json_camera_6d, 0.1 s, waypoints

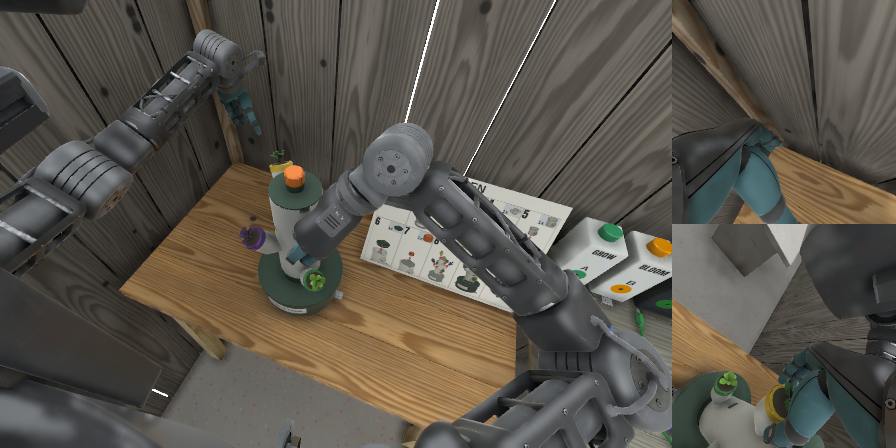R -37 22 531, -29 7 96, -64 73 -25, 56, tips 15 9 125, 24 81 126, 6 81 126, -10 42 57. L -233 -271 848, 25 72 65, 48 49 -73, 96, tips 16 17 120, 21 -108 123, 4 -112 123, -12 -112 119. Base. Camera 779, 5 -61 -79
{"right": {"position": [-0.037, 0.022, 0.531], "rotation": [0.713, 0.682, 0.164, -0.640, 0.728, -0.246], "gripper": 0.056, "thumb": [0.015, 0.009, 0.125], "index": [0.024, 0.081, 0.126], "middle": [0.006, 0.081, 0.126], "ring": [-0.010, 0.042, 0.057]}, "left": {"position": [-0.233, -0.271, 0.848], "rotation": [0.844, -0.491, 0.218, 0.475, 0.494, -0.728], "gripper": 0.096, "thumb": [0.016, 0.017, 0.120], "index": [0.021, -0.108, 0.123], "middle": [0.004, -0.112, 0.123], "ring": [-0.012, -0.112, 0.119]}, "base": [0.000, 0.000, 0.000]}

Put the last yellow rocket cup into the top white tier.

{"right": {"position": [-0.024, 0.023, 0.490], "rotation": [0.715, 0.682, 0.151, -0.642, 0.727, -0.242], "gripper": 0.066, "thumb": [0.015, 0.006, 0.125], "index": [0.024, 0.087, 0.126], "middle": [0.006, 0.087, 0.126], "ring": [-0.010, 0.040, 0.065]}, "left": {"position": [-0.233, -0.271, 0.848], "rotation": [0.846, -0.487, 0.215, 0.472, 0.499, -0.727], "gripper": 0.096, "thumb": [0.016, 0.018, 0.120], "index": [0.022, -0.112, 0.121], "middle": [0.004, -0.112, 0.123], "ring": [-0.012, -0.113, 0.119]}, "base": [0.000, 0.000, 0.000]}
